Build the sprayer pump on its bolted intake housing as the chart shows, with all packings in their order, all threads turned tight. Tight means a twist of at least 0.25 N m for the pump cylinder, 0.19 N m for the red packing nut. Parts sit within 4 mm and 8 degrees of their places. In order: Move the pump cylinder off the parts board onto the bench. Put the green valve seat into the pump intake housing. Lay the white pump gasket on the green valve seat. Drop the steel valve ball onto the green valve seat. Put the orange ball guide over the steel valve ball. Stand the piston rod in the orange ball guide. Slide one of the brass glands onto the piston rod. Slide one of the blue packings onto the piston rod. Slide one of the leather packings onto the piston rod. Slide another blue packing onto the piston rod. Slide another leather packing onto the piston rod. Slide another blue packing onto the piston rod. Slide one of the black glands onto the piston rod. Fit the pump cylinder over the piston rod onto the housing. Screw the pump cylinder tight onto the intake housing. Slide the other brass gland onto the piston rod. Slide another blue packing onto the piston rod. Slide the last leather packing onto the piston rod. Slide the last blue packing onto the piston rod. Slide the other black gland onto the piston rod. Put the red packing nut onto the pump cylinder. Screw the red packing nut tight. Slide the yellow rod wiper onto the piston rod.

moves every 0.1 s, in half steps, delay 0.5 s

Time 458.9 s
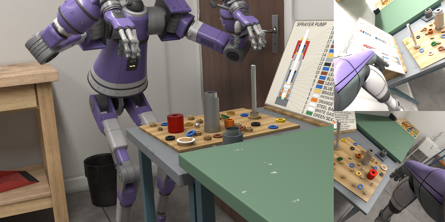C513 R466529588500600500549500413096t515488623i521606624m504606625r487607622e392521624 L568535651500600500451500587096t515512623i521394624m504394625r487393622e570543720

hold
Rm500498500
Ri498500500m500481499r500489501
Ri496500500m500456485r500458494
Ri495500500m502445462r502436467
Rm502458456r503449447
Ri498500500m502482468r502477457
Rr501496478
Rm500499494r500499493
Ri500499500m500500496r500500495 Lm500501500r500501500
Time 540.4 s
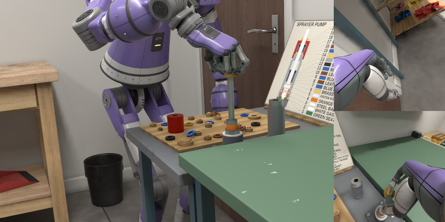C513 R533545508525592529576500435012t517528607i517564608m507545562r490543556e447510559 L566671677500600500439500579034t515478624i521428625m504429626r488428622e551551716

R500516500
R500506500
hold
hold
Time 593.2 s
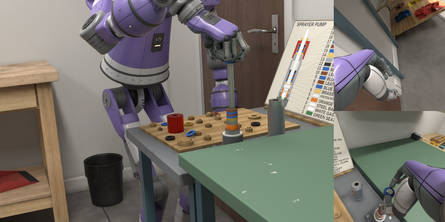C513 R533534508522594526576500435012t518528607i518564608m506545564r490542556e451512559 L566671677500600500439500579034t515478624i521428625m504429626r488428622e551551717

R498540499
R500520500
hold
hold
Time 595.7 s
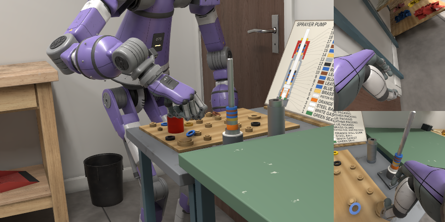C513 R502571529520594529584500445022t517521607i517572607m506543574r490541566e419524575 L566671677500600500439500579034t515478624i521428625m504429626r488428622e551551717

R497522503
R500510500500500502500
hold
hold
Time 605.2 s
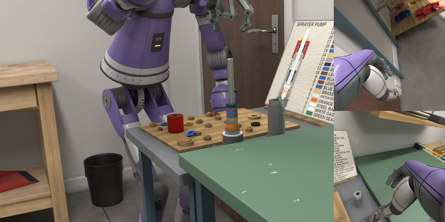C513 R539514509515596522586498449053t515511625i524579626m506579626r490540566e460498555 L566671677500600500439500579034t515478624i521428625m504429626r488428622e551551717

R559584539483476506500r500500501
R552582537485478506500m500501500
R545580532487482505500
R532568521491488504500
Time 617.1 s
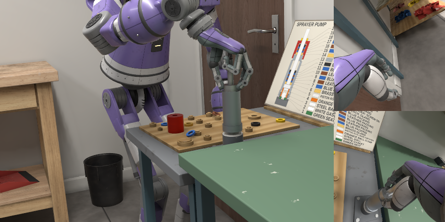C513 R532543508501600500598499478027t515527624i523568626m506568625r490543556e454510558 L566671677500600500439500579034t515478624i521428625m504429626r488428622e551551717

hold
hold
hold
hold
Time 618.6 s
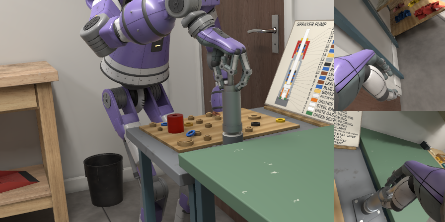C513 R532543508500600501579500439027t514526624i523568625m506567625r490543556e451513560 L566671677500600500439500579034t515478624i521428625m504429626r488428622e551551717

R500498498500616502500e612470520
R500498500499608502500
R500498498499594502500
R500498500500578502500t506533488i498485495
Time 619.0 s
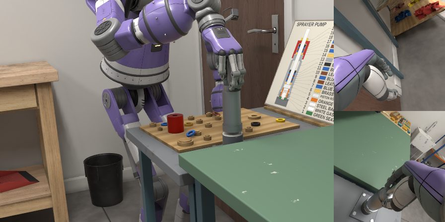C513 R533543508501600501508501400027t513526625i523567625m506567625r490543556e466516562 L566671677500600500439500579034t515478624i521428625m504429626r488428622e551551717

R500498500500546502500
hold
hold
R500496500500500500500
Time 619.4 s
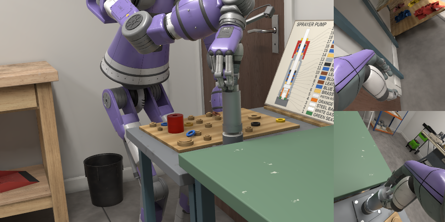C513 R533544508501600500435500424027t513525624i523567625m506567625r490543556e488509566 L566671677500600500439500579034t515478624i521428625m504429626r488428622e551551717

hold
hold
hold
hold
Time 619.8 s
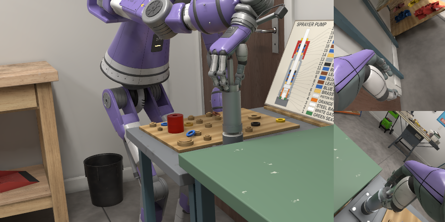C513 R533543508500600500416500445027t513525624i523567625m506567625r490543556e495503568 L566671677500600500439500579034t515478624i521428625m504429626r488428622e551551717

R500496500500500500500
Rt507533488
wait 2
R500500500500496500500t504520494i499490497m500492497
R500502498502494500500t500503500i500498500m500498500
R500502498502488501500t499499500i500501500m500501500
R500502498502478501500t499499500i500501500m500502500
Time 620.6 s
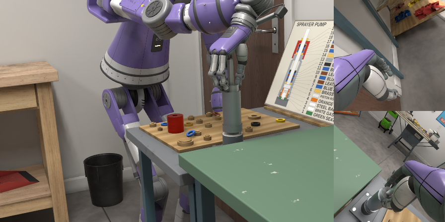C513 R533543508500600499416500446027t514525624i523567625m506567625r490543556e495503568 L566671677500600500439500579034t515478624i521428625m504429626r488428622e551551717

R500502500500448500500t500499500i500502500m500502500
R500502500500418500500t500498500i500503500m500502500
R498502500500400500500t500495500i500504500m500504500r500499503
R498502500502392501500t500497499m500503500r500498506e391532475
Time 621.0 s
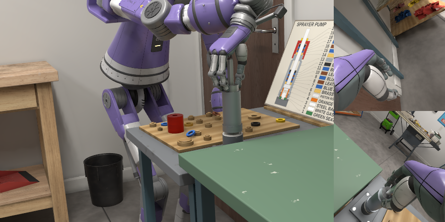C513 R533543508500600500418500442030t514523625i523568626m506568626r490543556e494504568 L566671677500600500439500579034t515478624i521428625m504429626r488428622e551551717

R498502500502392501500t501499500r500497507
R498502500502390500500t501501500r500499505
R498500500501388498500t501502500r500499504
R500500500501390498500
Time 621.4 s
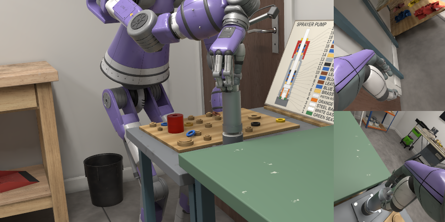C513 R533544508500600499458500409036t514521625i523571626m506571626r490543557e478514564 L566671677500600500439500579034t515478624i521428625m504429626r488428622e551551717

R500498500500388500500r500500502
R500500498500390500500
R499498496501388498500
R499498496503390497500
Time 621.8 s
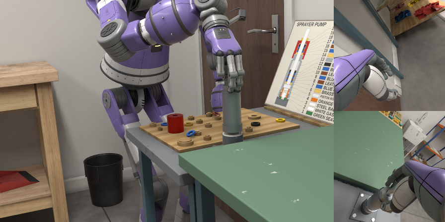C513 R532544508499600500543500410038t515520625i523573626m506573626r490540565e458517561 L566671677500600500439500579034t515478624i521428625m504429626r488428622e551552717

R501500498501398498500
R502500500500412498500
R500500500500426500500
R500498502500452500500
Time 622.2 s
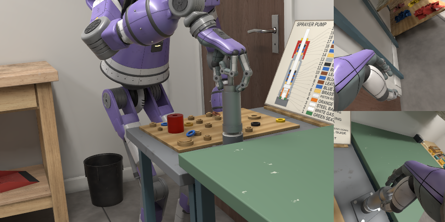C513 R532544508499600500591501458037t515521624i523573626m506573626r490540566e453513559 L566671677500600500439500579034t515478624i521428625m504429626r488428622e551552717

hold
hold
hold
hold
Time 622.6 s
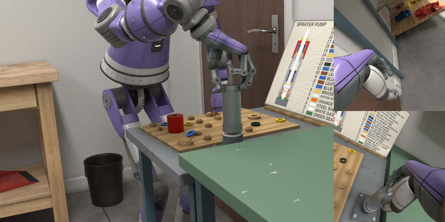C513 R532544508500600500598500522037t515521624i523573626m506573626r490540566e467503557 L566671677500600500439500579034t515478624i521428625m504429626r488428622e551552717

Ri500499500m501498500
R500500498500506500500t500505500i500494500m501494500
R498500499500512500500
R498500499500518500500t500505500i500494500m500494499
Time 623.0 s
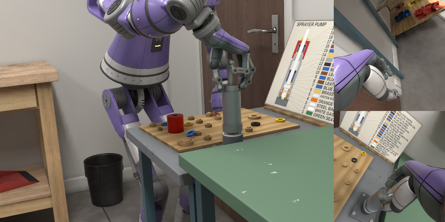C513 R533544508500600500595500530037t515521624i523573626m506573626r490540566e470501557 L566671677500600500439500579034t515478624i521428625m504429626r488428622e551552717

R500500498500528500500t500504499i500497499m499496498
R500502498500558500500t501514497i499493498m499492497r500500498
R498502500500588500500t503523493i498489496m499488495r500500497e418542508
R498500500500604500500t504525492i498487496m500489496
R500500500500606500500t504525492i498485496m500488496r500500497
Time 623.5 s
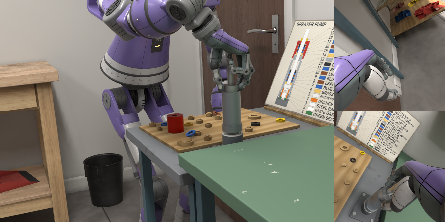C513 R533544508500600500597500523031t515523625i524569626m507569626r490540566e467503557 L566671677500600500439500579034t515478624i521428625m504429626r488428622e551552717

R500500502500610498500r500500497
R502500501500610498500
R502500500500608500500r500500497
R502500500500610500500
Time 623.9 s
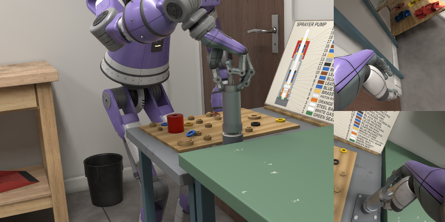C513 R532544508499600500598501478027t514526624i524569625m506567625r490540564e454510558 L566671677500600500439500579034t515478624i521428625m504429626r488428622e551551717

R502500500500608500500
R502500500500608500500r500501498
R502500500500608502500
R501500498500606502500
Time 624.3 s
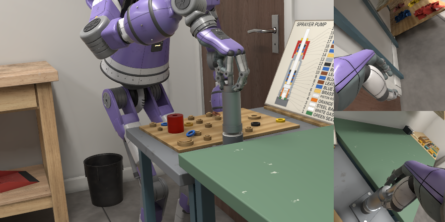C513 R532544508500600500545500411027t514526624i525568625m506567625r490540560e455515560 L566671677500600500439500579034t515478624i521428625m504429626r488428622e551551717

R502500500500600502500t506526491r500501499e606454521
R501500498500594502500
R502500500500572502500
R502498500500536500500t508527492i498489497r499501499
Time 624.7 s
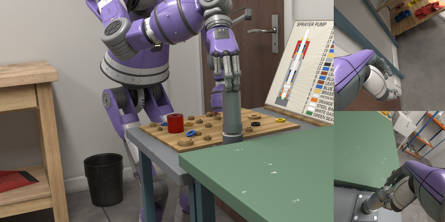C513 R532544508501600500479500402027t513525624i524567625m506566625r490541558e473515563 L566671677500600500439500579034t515478624i521428625m504429626r488428622e551551717

hold
hold
R502500500500500502500t509527491i497488496
hold
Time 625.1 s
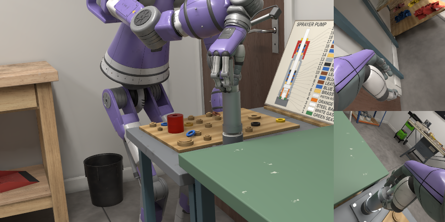C513 R532544508500600500419500442027t512524624i524566625m506566625r490542557e493504568 L566671677500600500439500579034t515478624i521428625m504429626r488428622e551551717

hold
hold
R500500498500500500500
hold
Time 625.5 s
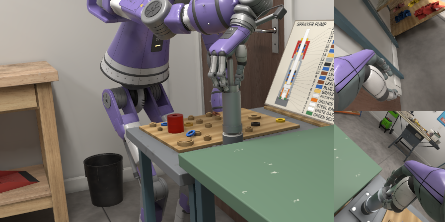C513 R532544508500600500416500445027t513524624i524566625m506566625r489543556e494503568 L566671677500600500439500579034t515478624i521428625m504429626r488428622e551551717

hold
hold
R501500498502492500500t504516496i499492498m500494498
R501498496502478500500t501503500i500499500m500499500
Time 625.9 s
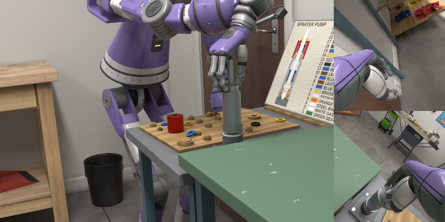C513 R532544508500600499416499445027t514525624i523567625m506566625r489543556e494504568 L566671677500600500439500579034t515478624i521428625m504429626r488428622e551551717

R501498496502450500500t500499500i500501500m500501500
R501500498502420500500t500499500i500502500m500502500
R500502500502402501500t500499499i500503500m500502499
R499500502502394501500i500503500m500502500e393532475
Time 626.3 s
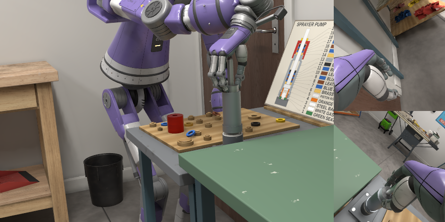C513 R532544508500600499418499442028t515524624i523568625m506566625r489543556e494504568 L566671677500600500439500579034t515478624i521428625m504429626r488428622e551551717

R499500502502390501500t499498500i500503500m500503500
R499502502502386501500t499498500
R500502500502386500500m500502500
R500500500502386500500t500501500m500502500r500498505
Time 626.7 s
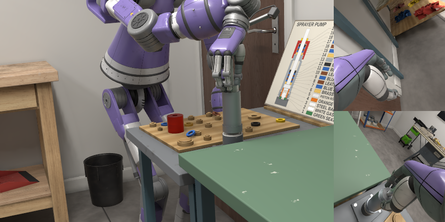C513 R533544507500600499462499407034t515521624i523570625m506569625r489543556e479514564 L566671677500600500439500579034t515478624i521428625m504429626r488428622e551551717

R500500500502388500500r501497506
R500500500502388500500m501501500r501498508
R500500498502386500500
R500498498501386498500r500500504
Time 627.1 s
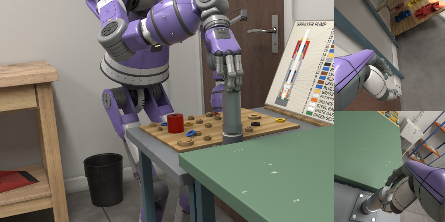C513 R532544508499600499531500405038t515519624i523572625m506571625r489543556e458516561 L566671677500600500439500579034t515478624i521428625m504429626r488428622e551551717

R501496498501396498500
R502498500501410498500
R502498500502422500500
R500500502500450500500
